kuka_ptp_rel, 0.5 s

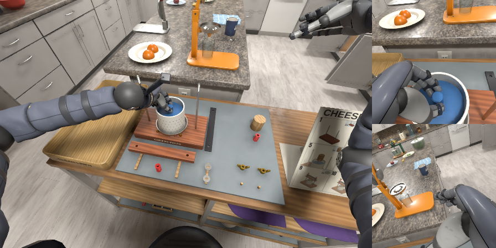R joints 55 33 1 112 47 -99 73, 587 -272 439, 44 69 -58, 85 -53 0, 96, tips 15 -12 123, 21 106 124, 4 106 125, -13 107 122, -28 104 102. L joints 72 45 -80 115 38 -65 102, 567 85 163, 13 -47 -88, -97 -26 -1, 16, tips 15 -30 125, 23 -61 126, 6 -61 125, -10 -43 56, -22 -42 51. Torso joints 693. Base. Head 2 51. Camera 127 3 599, 63 2 -77, 4 -100 0

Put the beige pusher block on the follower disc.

L: GRIP(35.1)
L: SET_thumb({thumb_x -0.1, thumb_y 7.8, thumb_z 0.3})
L: SET_index({index_x -0.1, index_y -10.6, index_z 0.2})
L: SET_middle({middle_x 0.0, middle_y -10.2, middle_z 0.1})
L: SET_ring({ring_x 0.2, ring_y 1.3, ring_z 4.2})
L: SET_little({little_x -0.4, little_y 1.0, little_z 3.0})
